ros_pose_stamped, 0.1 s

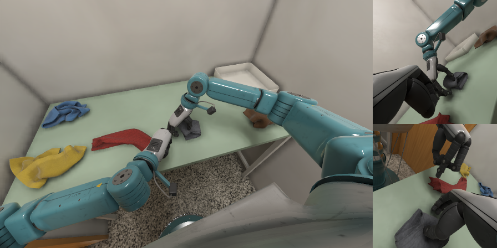R 475 -139 826, 0 -18 -98, -2 98 -18, 42, tips 15 18 124, 21 75 125, 4 75 125. L 410 -63 883, 41 -29 -87, -71 50 -50, 0, tips 21 -44 80, 17 -47 124, 6 -44 75. Base. Head -22 52. Camera 157 -28 1306, 57 -23 -79, -38 -93 0
right_pose: {position: {x: 0.4754, y: -0.1394, z: 0.8261}, orientation: {x: 0.008, y: -0.996, z: 0.088, w: 0.000}}
right_gripper: {position: 0.0420}
right_thumb: {thumb_x: 0.0151, thumb_y: 0.0183, thumb_z: 0.1242}
right_index: {index_x: 0.0209, index_y: 0.0751, index_z: 0.1251}
right_middle: {middle_x: 0.0039, middle_y: 0.0755, middle_z: 0.1253}
left_pose: {position: {x: 0.4100, y: -0.0634, z: 0.8828}, orientation: {x: -0.447, y: 0.857, z: -0.229, w: 0.119}}
left_gripper: {position: 0.0000}
left_thumb: {thumb_x: 0.0215, thumb_y: -0.0443, thumb_z: 0.0801}
left_index: {index_x: 0.0174, index_y: -0.0466, index_z: 0.1241}
left_middle: {middle_x: 0.0062, middle_y: -0.0436, middle_z: 0.0746}
base: {forward: 0.0000, left: 0.0000, turn_left: 0.000}
head: {pan: -0.385, tilt: 0.908}

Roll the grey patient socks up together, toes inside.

right_pose: {position: {x: 0.4756, y: -0.1400, z: 0.8240}, orientation: {x: 0.008, y: -0.996, z: 0.088, w: 0.000}}
right_gripper: {position: 0.0422}
right_thumb: {thumb_x: 0.0149, thumb_y: 0.0181, thumb_z: 0.1243}
right_index: {index_x: 0.0209, index_y: 0.0752, index_z: 0.1251}
right_middle: {middle_x: 0.0039, middle_y: 0.0756, middle_z: 0.1252}
left_pose: {position: {x: 0.4100, y: -0.0635, z: 0.8827}, orientation: {x: -0.447, y: 0.857, z: -0.229, w: 0.119}}
left_thumb: {thumb_x: 0.0214, thumb_y: -0.0444, thumb_z: 0.0799}
left_index: {index_x: 0.0170, index_y: -0.0470, index_z: 0.1243}
left_middle: {middle_x: 0.0064, middle_y: -0.0436, middle_z: 0.0752}
base: {forward: 0.0001, left: -0.0001, turn_left: 0.000}
head: {pan: -0.382, tilt: 0.908}
